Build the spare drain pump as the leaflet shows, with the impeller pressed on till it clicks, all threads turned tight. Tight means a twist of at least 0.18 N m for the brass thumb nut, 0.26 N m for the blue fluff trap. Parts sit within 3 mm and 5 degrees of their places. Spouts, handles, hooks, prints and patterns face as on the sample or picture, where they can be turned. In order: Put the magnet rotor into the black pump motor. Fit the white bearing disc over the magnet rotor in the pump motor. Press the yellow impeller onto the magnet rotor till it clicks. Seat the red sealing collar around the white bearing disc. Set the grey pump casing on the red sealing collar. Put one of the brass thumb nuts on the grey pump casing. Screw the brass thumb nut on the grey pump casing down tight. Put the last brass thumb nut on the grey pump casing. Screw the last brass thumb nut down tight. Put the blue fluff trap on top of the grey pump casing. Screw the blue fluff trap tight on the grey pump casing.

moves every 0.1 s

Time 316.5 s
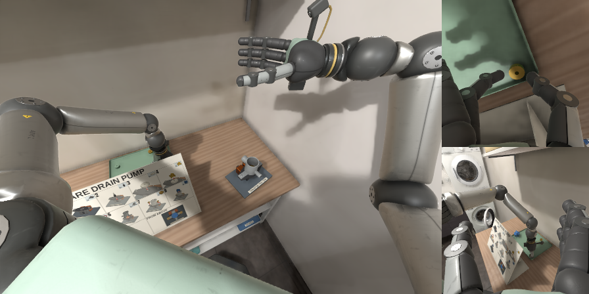C549 R511535336401507508508502600126t500425645i523574647m500574647r477574647e598585285 L430678362500600499600500493032t500526645i523401632m500476647r477400631e390559320

L501511499
L501505498i500496496
hold
hold
hold
Lt500496500i500496496m500504500r500498498
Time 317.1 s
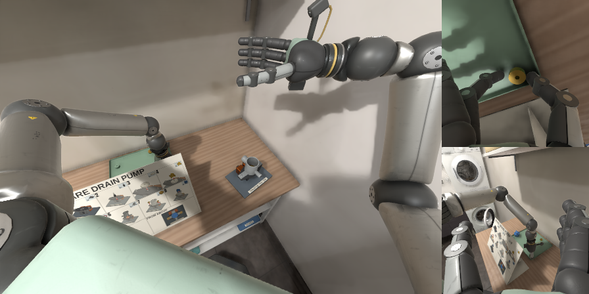C549 R511535336401507508508502600126t500425645i523574647m500574647r477574647e598585285 L430681362500600499600500493032t500526645i523401633m500476647r477400631e390561321

Lt500494500m500506500
hold
Lt500494500m500506500
Lt500497500m500506500
Lt500497499i500496497m500505498
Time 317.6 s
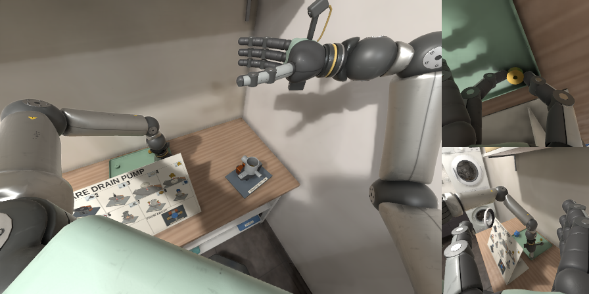C549 R511535336401507508508502600126t500425645i523574647m500574647r477574647e598585285 L430681362500600499600500493021t500520646i523402633m500481648r477401632e390561321

L501499499t500496498i500499499m500508497r500501500
Li500502501m500507497r500503502
Lt500493498i500504504m500509497r500503503
Li500506505r500501501
Li500506505
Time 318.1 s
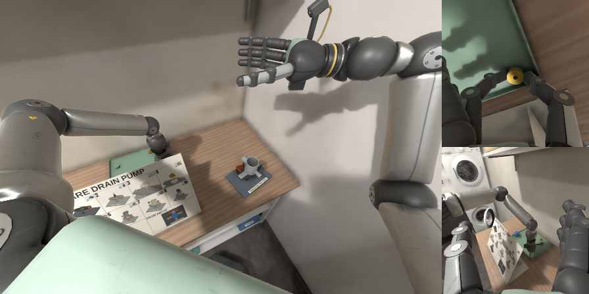C549 R511535336401507508508502600126t500425645i523574647m500574647r477574647e598585285 L430681362500600499600500493020t500520645i523405635m500482647r477405636e390561321

hold
Li500501500r500501501
L500493499
L500484499
L503472500i500504502
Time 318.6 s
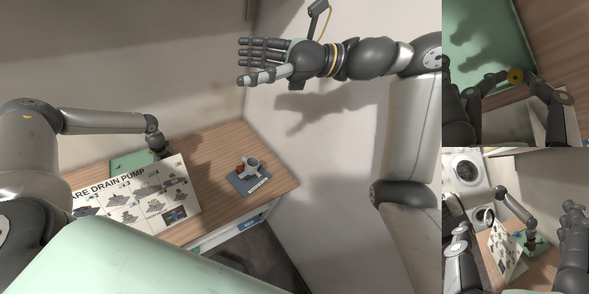C549 R511535336401507508508502600126t500425645i523574647m500574647r477574647e598585285 L430676362500600499600500493020t500520645i523407637m500482647r477406636e389559320

L508461500500501500500i500506504
L520457504500503500500
Re500500500 L537460509500506500500e521483517
L550466513500508501500
L557468514500509501500
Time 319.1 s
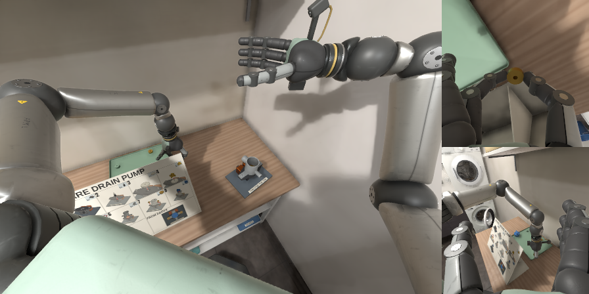C549 R511535336401507508508502600126t500425645i523574647m500574647r477574647e598585285 L444658367500600500599500485020t500520645i523413641m500482647r477406637e395551325

L558472511499509500500
L558474510500509500500
L558478507500509500500
L560480505500510500500
L562482504500510500500
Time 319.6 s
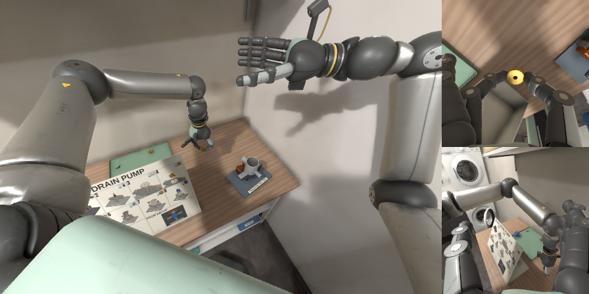C549 R511535336401507508508502600126t500425645i523574647m500574647r477574647e598585285 L479644372499600499594500466020t500520645i523413641m500482647r477406637e419546336

L563485502500510500500e560484511
L563488499500510500500e562485507
L562491496501510500500e560493503
L562496493501510500500
L561499491500510499500
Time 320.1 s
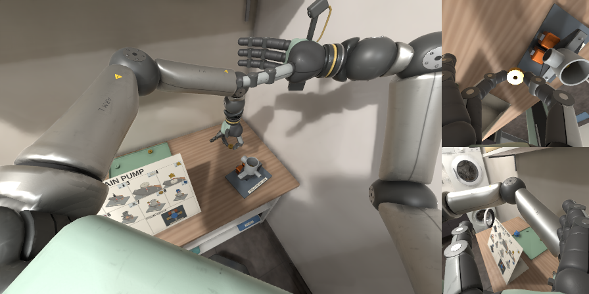C549 R511535336401507508508502600126t500425645i523574647m500574647r477574647e597585285 L509640372499600500587501451020t500520645i523413641m500482647r477406637e450541339

L563501489500510499500
L561504487500509500500
L557510486500509500500
L550515486501508499500
L535521490501506499500
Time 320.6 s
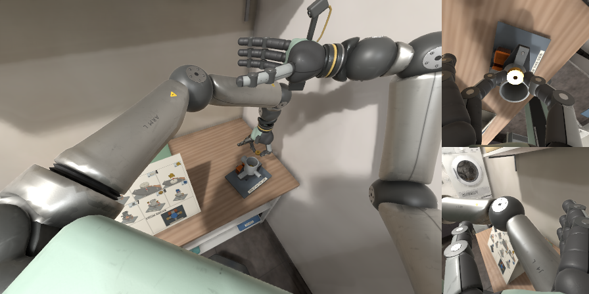C549 R511535336401507508508502600126t500425645i523574647m500574647r477574647e597585285 L543646365499600499577500436020t500520645i523413641m500482647r477406637e480546331

L517527494
L503526498
L498519500
L497510500
hold
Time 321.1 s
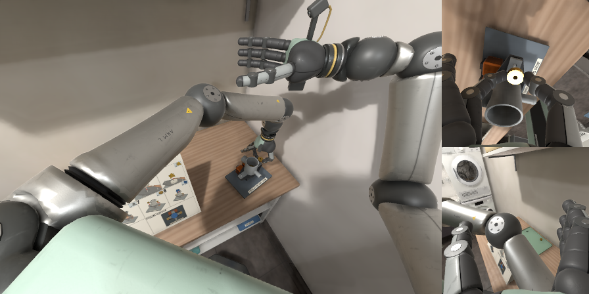C549 R511535336401507508508502600126t500425645i523574647m500574647r477574647e597585285 L546657365499600499576500435020t500520645i523413641m500482647r477406637e488555327

hold
hold
hold
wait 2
L497499499
L496499499
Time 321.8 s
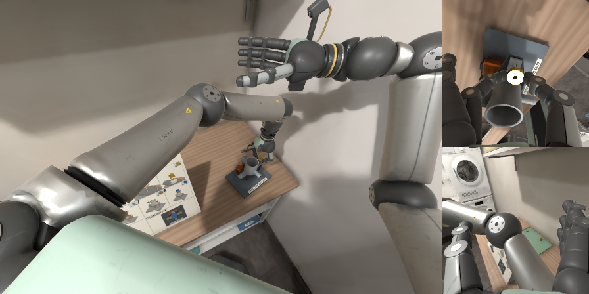C549 R511535336401507508508502600126t500425645i523574647m500574647r477574647e597585285 L546657365499600500576500435020t500520645i523413641m500482647r477406637e488555328

hold
hold
L499506498
L499513499
L499515499
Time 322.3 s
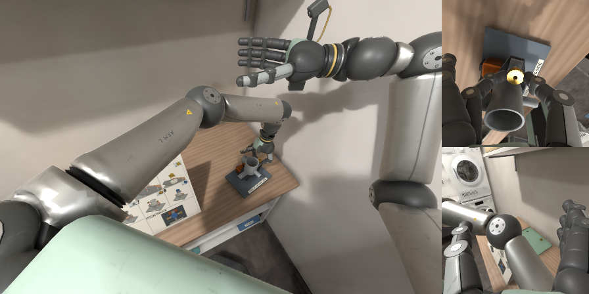C549 R511535336401507508508502600126t500425645i523574647m500574647r477574647e597585285 L546660365499600499576500435020t500520645i523413641m500482647r477406637e488557328

L499511499
hold
L498501498
hold
hold
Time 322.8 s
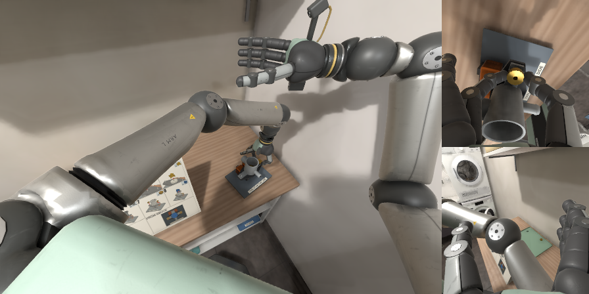C549 R511535336401507508508502600126t500425645i523574647m500574647r477574647e597585285 L546662366500600500576500435020t500520645i523413641m500482647r477406637e489559327

L498501498500514500500
L498501498500526500500
L498501498500520500500
hold
hold
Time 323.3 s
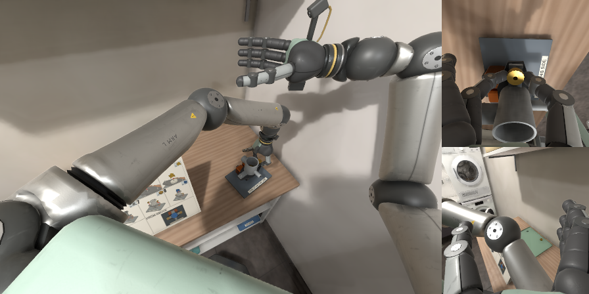C549 R511535336401507508508502600126t500425645i523574647m500574647r477574647e597585285 L546662366500600500557500418020t500520645i523413641m500482647r477406637e489557327

Lt500495499m500506499
L498500498t500498500m500502500
L498499498t500501500m500499500
L498498498
L498495498t500501500
L498492498t500501500m500499500
L497490494t500503500m500497500
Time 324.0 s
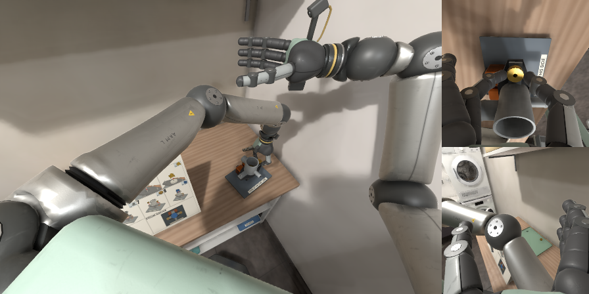C549 R511535336401507508508502600126t500425645i523574647m500574647r477574647e597585285 L545661365499600500557500418023t500521645i523413641m500480647r477406637e488555327

L496491490t500503500e494498504
L496494492m500498499e496501502
Li500493496r500497497e501503500
Li500489492r500494495
Li500489492m500501500r500493494
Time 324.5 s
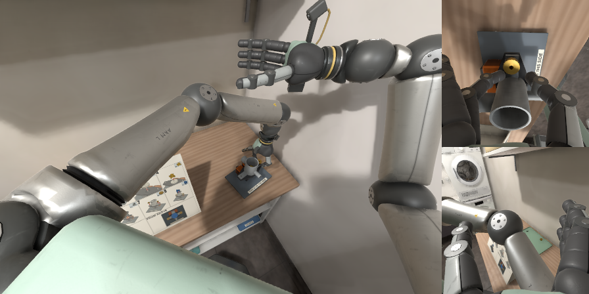C549 R511536336401507508508502600126t500425645i523574647m500574647r477574647e597586284 L545659363499600500557500418029t500524646i523405636m500477646r477403634e486555329

Li500495496m500501500r500494495
L499499499t500500499
L499500499t500495499i500493494m500502500r500497498
L499501499m500504500
L501503501t500495500m500504500
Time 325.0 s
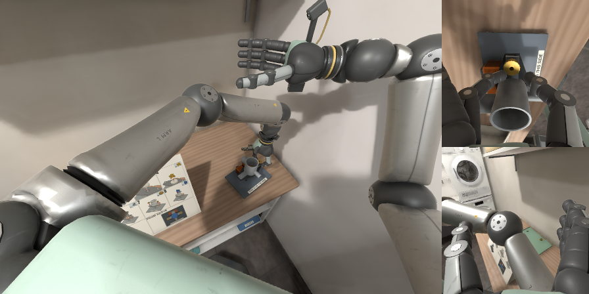C549 R511536336401507508508502600126t500425645i523574647m500574647r477574647e597586285 L545660363500600500557500418023t500521645i523399631m500480646r477398630e486555329

L504504505t500497499i500498498m500505499
L509503507t500487496i500501501m500519493r500502501
L513502505t500479491i500505504m500531485r500504504
L508500503500501500500t500484493i500506505m500525489r500506505
L498498504t500494498i500507506m500516494r500506504
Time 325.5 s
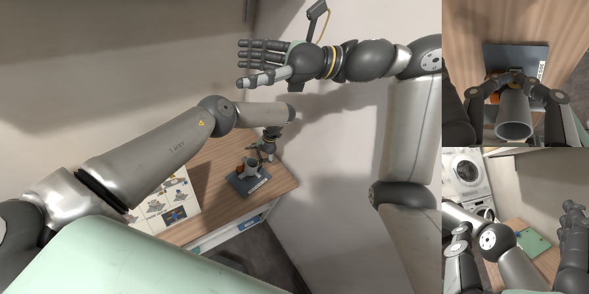C549 R511536336401507508508502600126t500425645i523574647m500574647r477574647e597586284 L549661367499600500556500417000t500508641i523403634m500493642r477404635e494559323

L487498502t500501501i500506505m500505498r500506504
L483500496t500504501i500506504m500497501r500506504
L481502492t500508503i500491492m500488505r500490492
L481501492t500510503i500489491m500487505
L487500492t500509504i500491492m500485506
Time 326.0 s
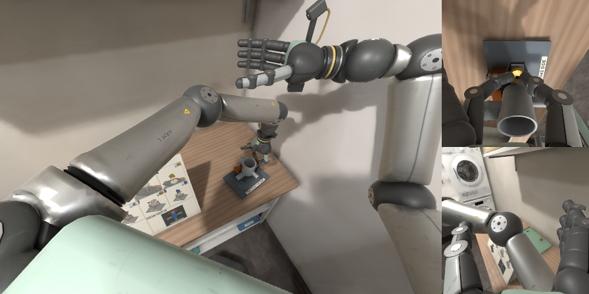C549 R511536336401507508508501600126t500425645i523574647m500574647r477574647e597586285 L543660366500600500557500418010t500516644i523400631m500488645r477400632e486556329

L500500489t500508503i500496496m500486505
L510501491t500507503m500496501r500498498
L512503499t500504501m500502499
L511502504t500499499
L512500503t500497499m500507498
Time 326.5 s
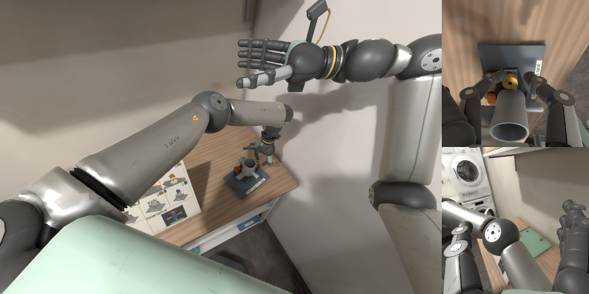C549 R511536336401507508508502600126t500425645i523574647m500574647r477574647e597586284 L548661365499600499556500417023t500521646i523398629m500481647r477398629e491558326

L505497505t500497499
L493496508m500502499
L485498505
L485502497m500499501
L486502492m500499501
